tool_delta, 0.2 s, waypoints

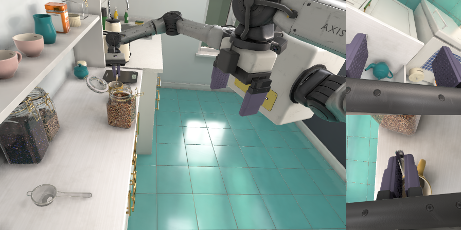R -231 494 1008, 19 77 -60, -95 0 -31, 8. L 147 208 384, 0 100 0, 39 0 -92, 94. Base. Camera 673, 6 58 82, 99 -11 0

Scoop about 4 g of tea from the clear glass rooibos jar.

R492500486501518500492 L500500500 B500499500
